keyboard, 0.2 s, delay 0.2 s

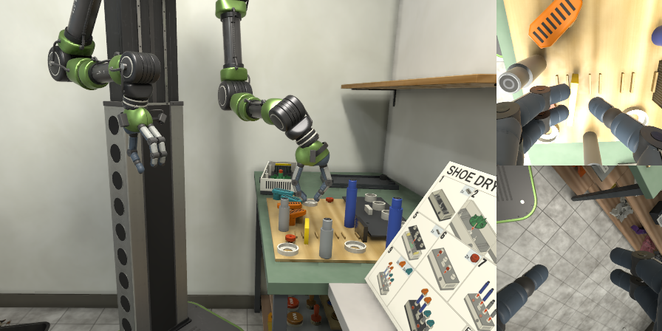R -248 179 857, 29 93 -23, 72 -37 -58, 60, tips 0 -39 145, 12 38 146, -12 38 146. L 176 275 921, 1 100 0, 99 -1 -14, 18, tips 0 18 146, 12 -17 147, -12 -17 147. Base. Camera 396, 0 21 98, 100 -1 0

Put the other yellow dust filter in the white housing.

R> s1 L> f8 s1
